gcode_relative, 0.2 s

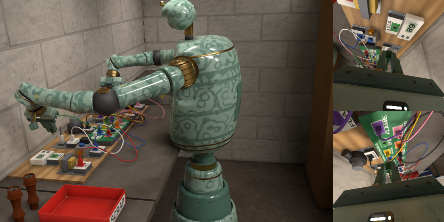R 479 -83 153, 1 57 -82, -100 3 1, 15. L 563 335 160, 1 -57 -82, 100 -1 1, 15. Base. Camera -169 1531 641, 20 -93 -31, -98 -20 -4

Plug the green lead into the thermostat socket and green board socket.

T1 G91 G1 X0.1 Y1.2 Z-3.2 A0.0 B0.0 C0.0 S0.0
T2 G91 G1 X1.1 Y0.1 Z-3.2 A0.0 B0.0 C0.0 S0.0
